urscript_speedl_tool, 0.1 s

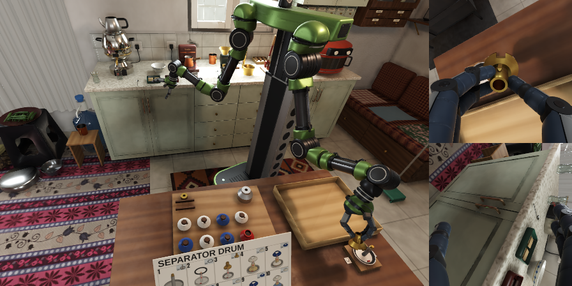R -360 750 1511, -74 62 26, -58 -79 20, 126, tips 0 -75 146, 12 74 147, -12 74 147. L 573 744 410, 15 87 -48, -93 29 24, 14, tips 0 17 145, 12 -15 146, -12 -15 146. Base. Camera 902, 4 64 77, 100 -6 0

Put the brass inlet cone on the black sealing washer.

speedl(in_tool([0.000, 0.000, 0.000, 0.00, 0.00, 0.00]), a=5) # right
rq_move(0) # right
set_thumb([0.000, 0.000, 0.000]) # right
set_index([0.000, 0.000, 0.000]) # right
set_middle([0.000, 0.000, 0.000]) # right
speedl(in_tool([0.008, -0.126, 0.026, -0.30, -0.78, -0.84]), a=5) # left
rq_move(255) # left
set_thumb([0.000, 0.000, 0.000]) # left
set_index([0.000, 0.000, 0.000]) # left
set_middle([0.000, 0.000, 0.000]) # left
set_base([0.000, 0.000, 0.00])
